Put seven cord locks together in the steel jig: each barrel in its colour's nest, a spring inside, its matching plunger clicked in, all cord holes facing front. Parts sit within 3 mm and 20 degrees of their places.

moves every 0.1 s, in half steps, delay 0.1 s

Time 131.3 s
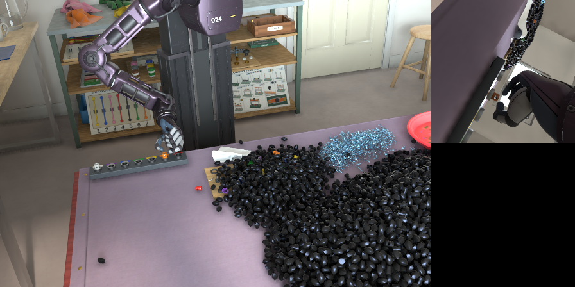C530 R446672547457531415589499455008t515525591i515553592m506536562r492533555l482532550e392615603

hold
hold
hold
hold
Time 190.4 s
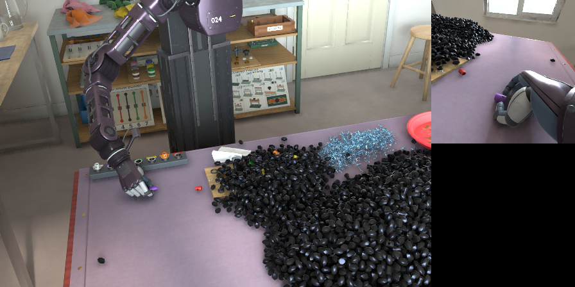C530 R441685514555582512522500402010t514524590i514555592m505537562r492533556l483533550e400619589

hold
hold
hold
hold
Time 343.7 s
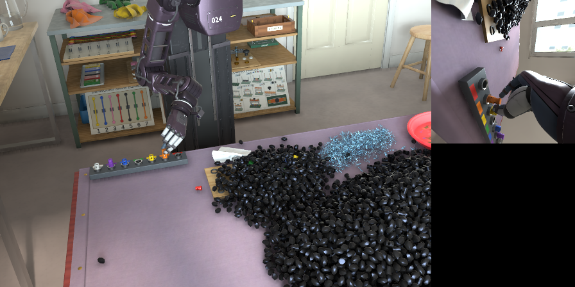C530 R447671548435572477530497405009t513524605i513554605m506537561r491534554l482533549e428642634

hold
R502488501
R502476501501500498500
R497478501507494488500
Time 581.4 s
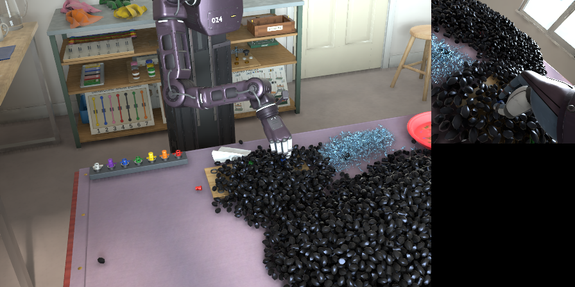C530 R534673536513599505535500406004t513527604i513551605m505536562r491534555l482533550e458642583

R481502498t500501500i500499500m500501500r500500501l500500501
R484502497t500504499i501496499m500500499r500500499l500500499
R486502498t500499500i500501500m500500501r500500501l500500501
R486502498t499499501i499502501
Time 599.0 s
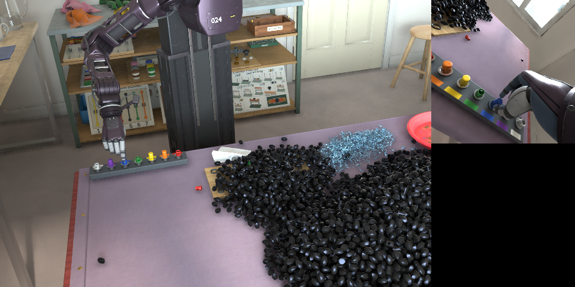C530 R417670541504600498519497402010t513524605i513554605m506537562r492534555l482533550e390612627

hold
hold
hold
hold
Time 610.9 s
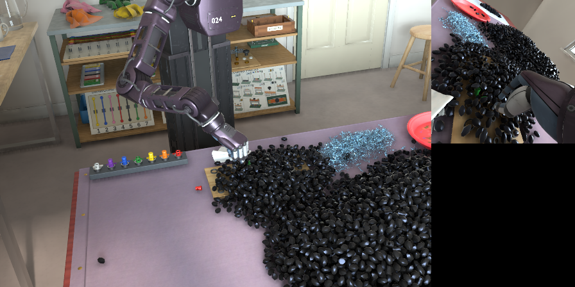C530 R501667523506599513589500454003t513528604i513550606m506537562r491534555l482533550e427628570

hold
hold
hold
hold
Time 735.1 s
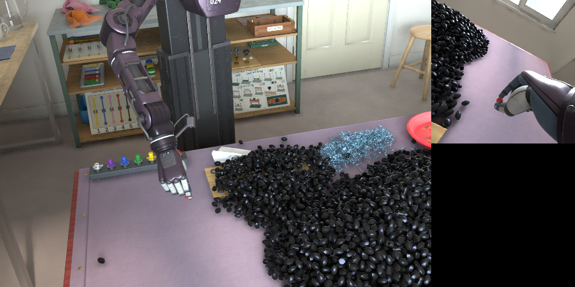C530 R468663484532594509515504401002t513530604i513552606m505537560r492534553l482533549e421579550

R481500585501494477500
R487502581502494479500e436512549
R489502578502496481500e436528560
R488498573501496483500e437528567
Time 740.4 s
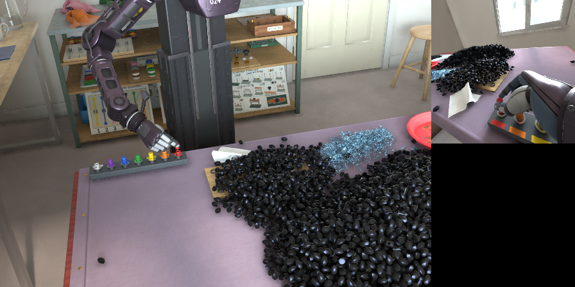C530 R455668550574565517529493404002t513530604i513552606m505537560r492534553l482533549e395605615

hold
hold
hold
hold
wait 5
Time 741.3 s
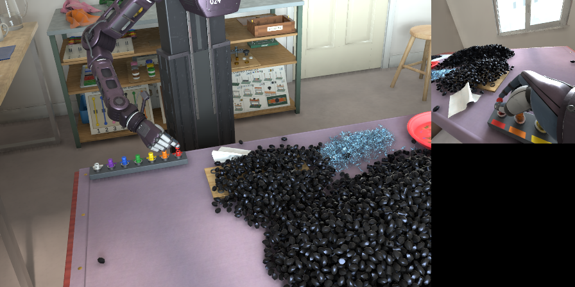C530 R455668550574565517529493404002t513530604i513552606m505537560r492534553l482533549e395605615

hold
hold
hold
hold
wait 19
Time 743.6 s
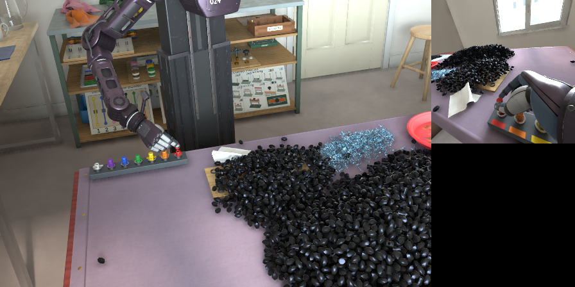C530 R455668550574565517529493404002t513530604i513552606m505537560r492534553l482533549e395605615

hold
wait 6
R501502503499512502500
R503502503498522504500
R504502506498526504500
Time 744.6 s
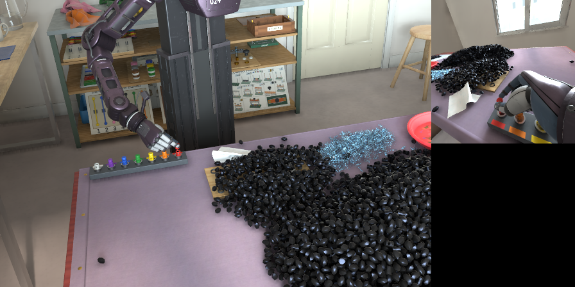C530 R455668550574565514524493403002t513530604i513552606m505537560r492534553l482533549e395605618

R505504504498526504500
R505504504500528504500
R505504504500526504500
R503506503498516504500
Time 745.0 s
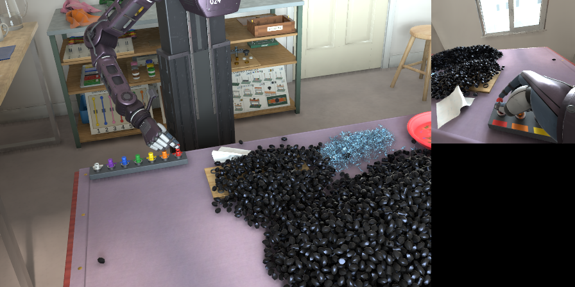C530 R455669551574568499505493400002t513530604i513552606m505537560r492534553l482533549e395605622

R502508501
R502508501
R503506499
R503506499
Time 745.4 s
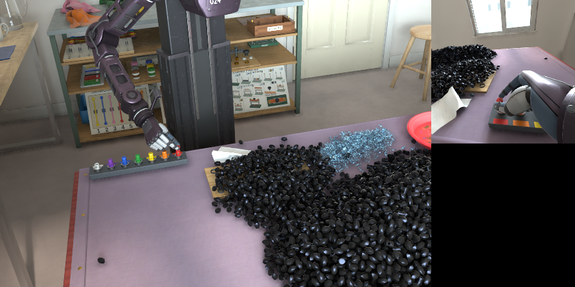C530 R455670551573568495501492400002t513530604i513552606m505537560r492534553l482533549e396606624

hold
hold
Rt501503499i500498499
Rt500501500i500499500
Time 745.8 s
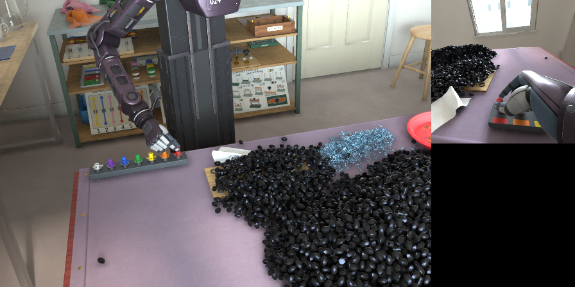C530 R455671551573568495501492400002t513530604i513552606m505537560r492534553l482533549e396607624

Rt500499500i500501500
Rt500497500i500503500
Rt500496500i500504500
hold
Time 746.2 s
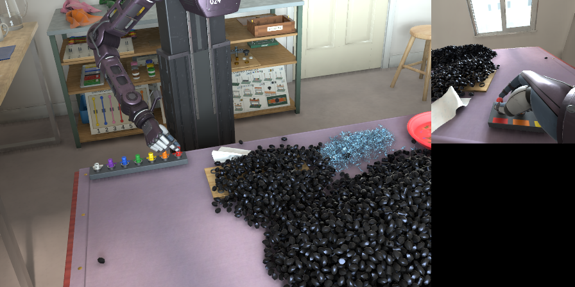C530 R455671551573568495501492400005t513528605i513554606m505537560r492534553l482533549e396607624

Rt500497500i500501500m500500501r500500501l500500501
hold
Ri500499500m500500502
Rr500500501
Ri500499499
hold
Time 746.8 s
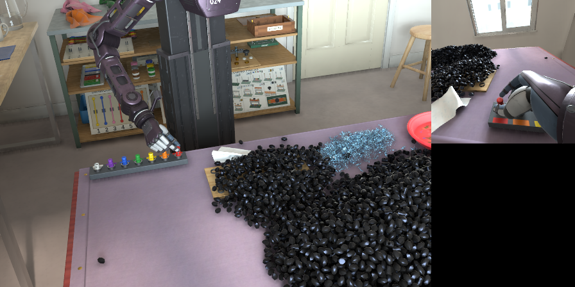C530 R455671551573568495501492400009t513524604i513555605m505537562r492534555l482533550e396607624

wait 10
Re509508510
Re517514520
Re524520525
Re531526530
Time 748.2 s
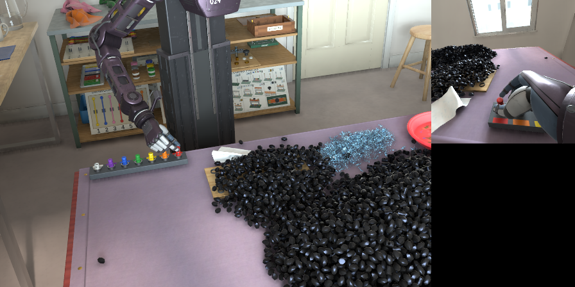C530 R455671551573568495501492400009t513524604i513555605m505537562r492534555l482533550e399609627

Re538530534
R503490499e529520530
R502478501e505500515
R502478501500498511500e473476493
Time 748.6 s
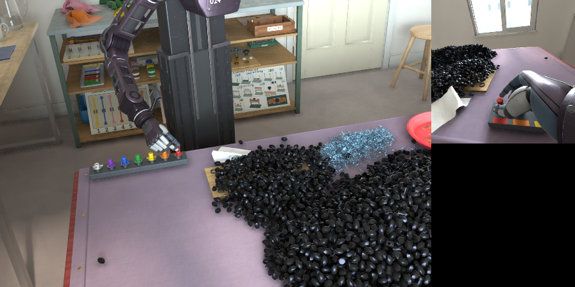C530 R455669551573568495501492400009t513524604i513555605m505537562r492534555l482533550e404612632

R504486502499492523500e465470481
R506490502497488532500e486488492
R506492502497486533500
R505494504497488533500
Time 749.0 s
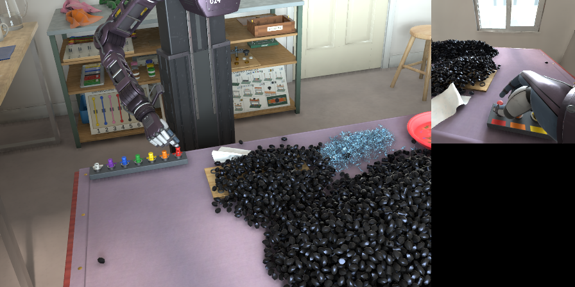C530 R455667551561579499508492401009t513524604i513555605m505537562r492534555l482533550e401610631

R503496503497488533500
R503496503497488533500
R504496502497488533500
R506496502497488533500
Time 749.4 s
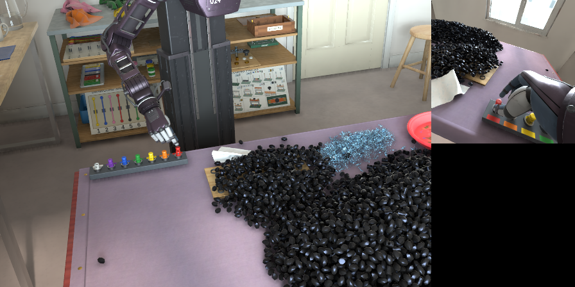C530 R455666552541591501518493402009t513524604i513555605m505537562r492534555l482533550e405613633

R505496504497488533500
R505496504497488533500
R505498504497488533500
R505498504497488533500
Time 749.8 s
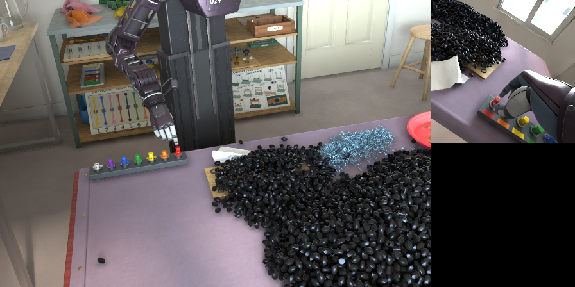C530 R455666553519598501527496404009t513524604i513555605m505537562r492534555l482533550e409616633

R505498504497488532500
R504498502499492523500
hold
hold
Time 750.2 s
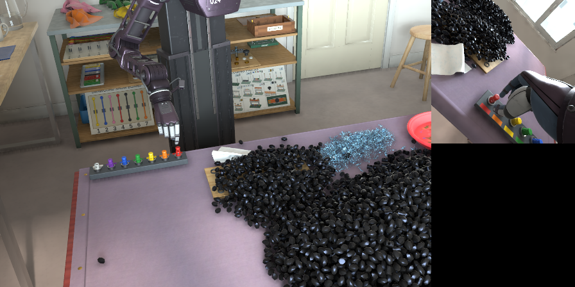C530 R454666553500600500534500406009t513524604i513555605m505537562r492534555l482533550e410618632

hold
hold
R504506502500498500500
R504514502
R502516501500498500500
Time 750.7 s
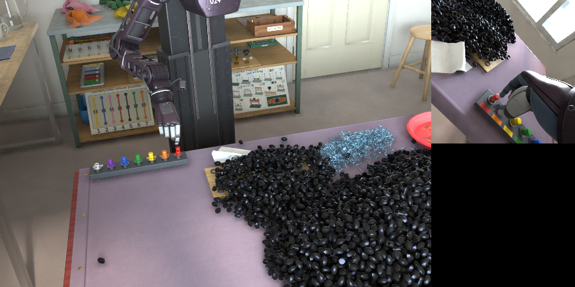C530 R454667554500600500535500406009t513524604i513555605m505537562r492534555l482533550e410618632

R502516501
R502512501
R502510501
R501510503500500500500i499500501
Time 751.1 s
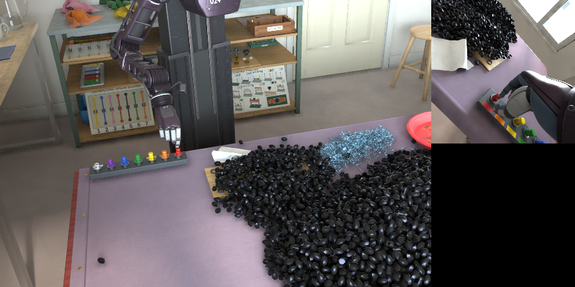C530 R455669554500600500535500406009t513524604i513554605m505537562r492534555l482533550e411618632

R498512504
R498516504
R498518504i499502501
Ri499503501
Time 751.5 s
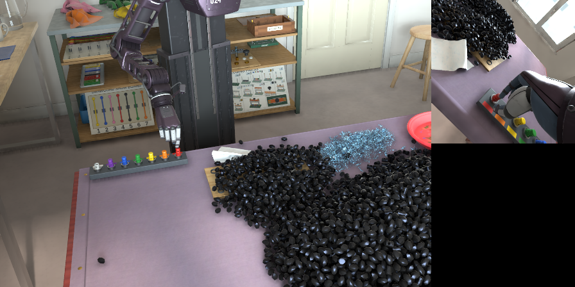C530 R455669554501600498535498407008t513524604i513552605m505537562r492534555l482533550e411618632

Ri499504501
R501508503
R502498501i499504501
R503490499i499504501
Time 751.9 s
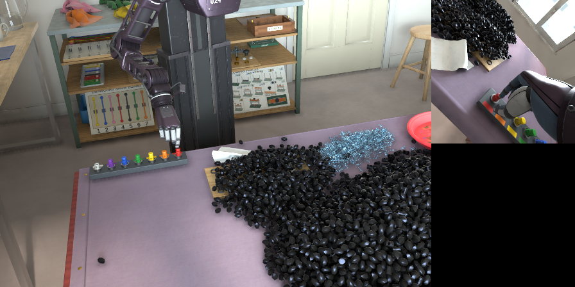C530 R454669554501600499535499406009t513524605i512555606m505537562r492534555l482533550e411618632

R503486499
R503488499i500499500
hold
Ri500498499
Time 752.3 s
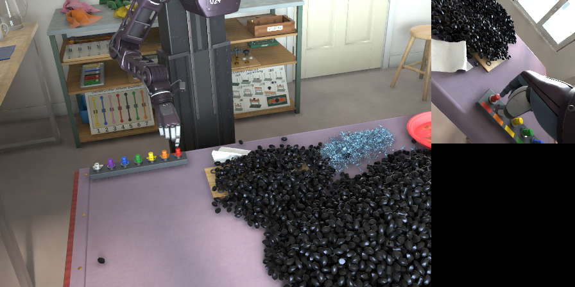C530 R454667554500600500535500406010t513524604i512555606m505537562r492534555l482533550e410618632

hold
R502500501
hold
hold
hold
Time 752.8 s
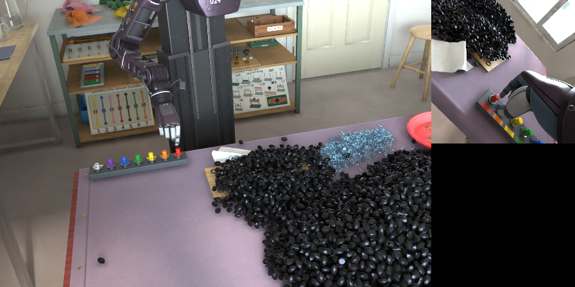C530 R454667554500600500535500406009t513524604i513554605m505537562r492534555l482533550e410618632

hold
hold
hold
hold
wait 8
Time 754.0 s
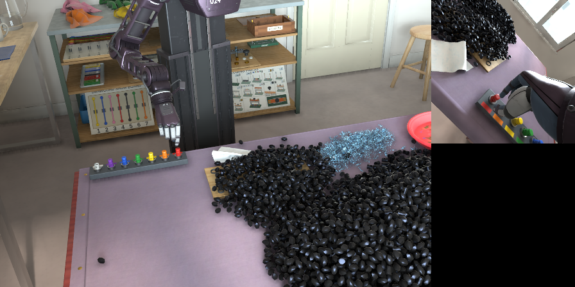C530 R454667554500600500535500406009t513524604i513554605m505537562r492534555l482533550e410618632

hold
hold
hold
hold
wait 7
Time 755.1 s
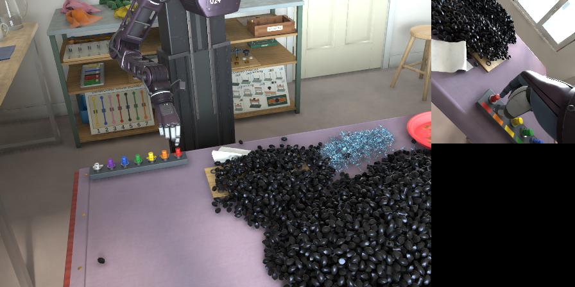C530 R454667554500600500535500406009t513524604i513554605m505537562r492534555l482533550e410618632

hold
R503488499
R505478498501498498500t500496500i500504500
R523482492504490495500
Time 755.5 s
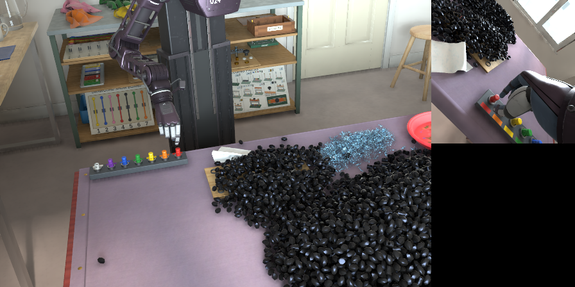C530 R455665554501600500536500407010t513524605i513555605m505537562r492534555l482533550e409617631

R543492486509482489500
R559500479513476486500
R566500478513474484500
R568500477514472482500
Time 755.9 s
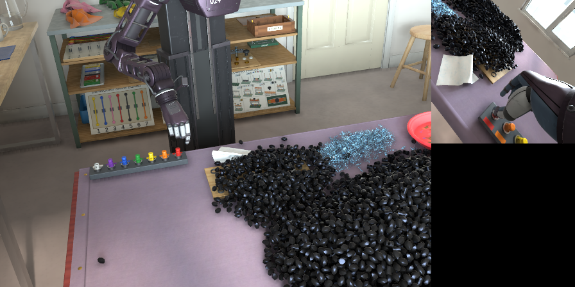C530 R465664550509599508550503413015t513520604i513558605m505537562r492534555l482533550e408618619

R570500478515470480500
R568500477514470482500
R568500477514472482500
R570502478514472482500
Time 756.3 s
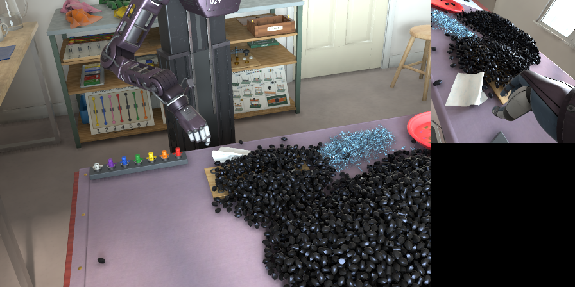C530 R479664546518596521567504426015t513520604i513558605m505537562r492534555l482533550e411619603

R570508478515472480500
R561520480512472481500
R548530484512476483500
R528534490507486490500
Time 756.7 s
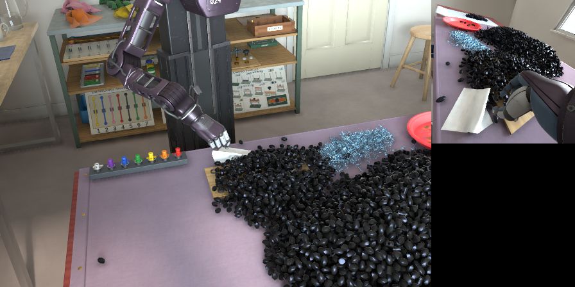C530 R491668542524591534580501440015t513520604i513558605m505537562r492534555l482533550e419620590

R512532497502494494500
R504520502
R501508503500500500500
hold
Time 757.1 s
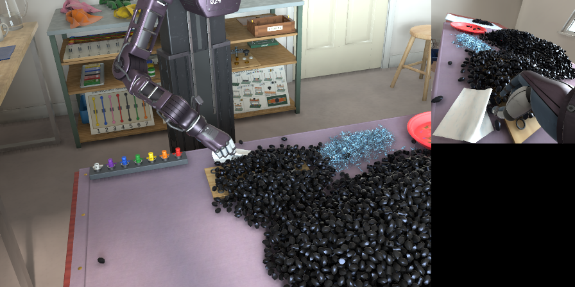C530 R493672542526590536581500442015t513520604i513558605m505537562r492534555l482533550e422621589

hold
hold
hold
R499500502
hold
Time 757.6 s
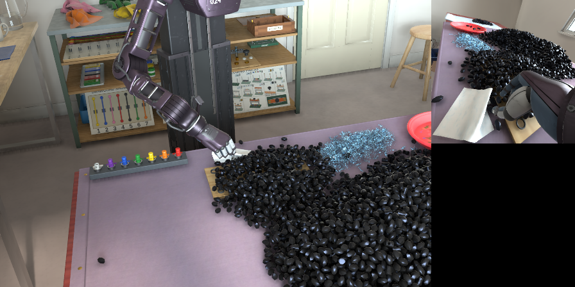C530 R493672542526590536581500442015t513520604i513558605m505537562r492534555l482533550e422621590

hold
hold
hold
hold
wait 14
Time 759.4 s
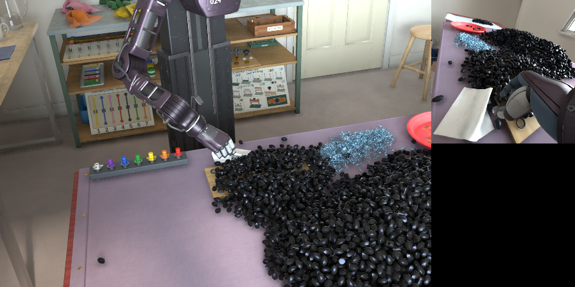C530 R493672542526590536581500442015t513520604i513558605m505537562r492534555l482533550e422621590

hold
hold
hold
hold
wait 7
